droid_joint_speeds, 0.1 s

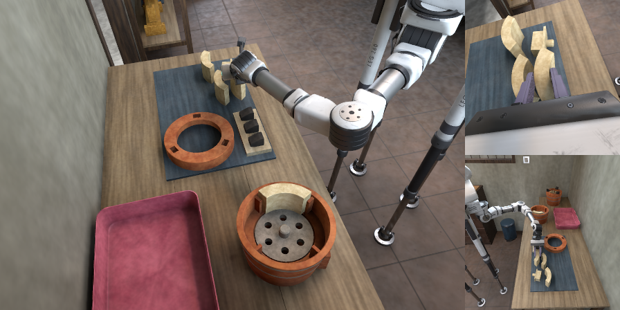R joints -10 84 94 109 74 45 32, 485 -478 111, -39 -64 -66, -85 53 0, 30. Torso joints 594. Base. Camera 1158 250 834, -43 -49 -76, -71 70 -5

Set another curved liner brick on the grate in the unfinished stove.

[-0.10, 0.35, -0.34, 0.16, -0.17, 0.12, -0.39, 1.00, 0.000, 0.000, 0.000, 0.00]
